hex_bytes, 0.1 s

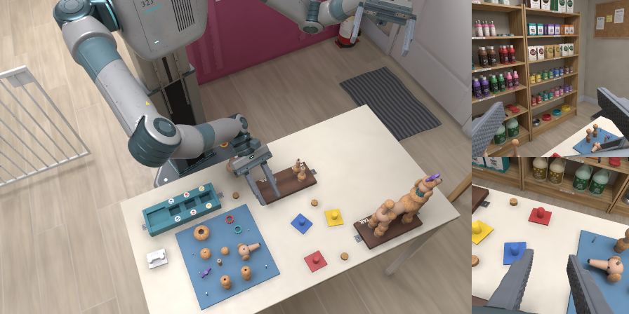R 27 1064 521, 39 66 -64, -85 0 -53, 47. L 337 680 782, -32 7 -94, -94 -13 31, 128. Base. Camera 2018, -7 84 54, 100 8 0

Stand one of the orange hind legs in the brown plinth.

8678FE86B79B80E84C9F2800800800800800800000800800800
